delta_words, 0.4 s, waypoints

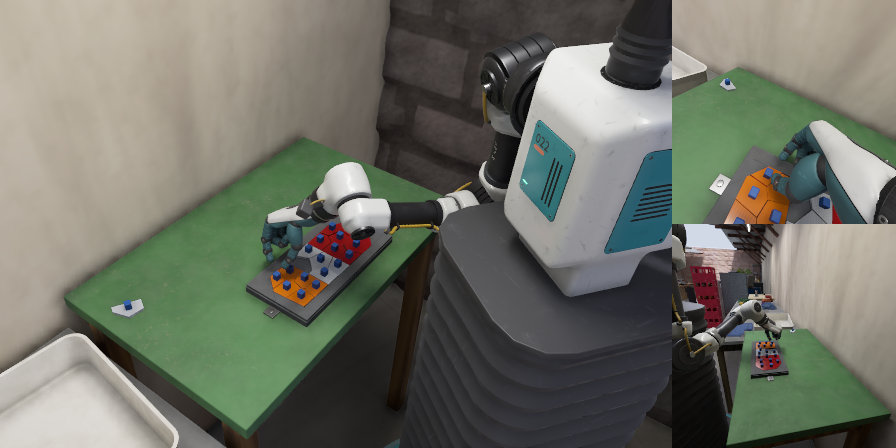R -87 805 853, -18 95 -25, -83 -1 56, 10, tips 15 29 124, 16 65 126, 7 43 71, -10 40 63, -21 39 57. Base. Camera 1726, 2 64 77, 100 -3 0

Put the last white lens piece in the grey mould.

R left 119 up 5 near 38 tipaway 11 ccw 24 tipright 4 open 1t500500500i500500500m499501503r500500502l500500502 B500500500
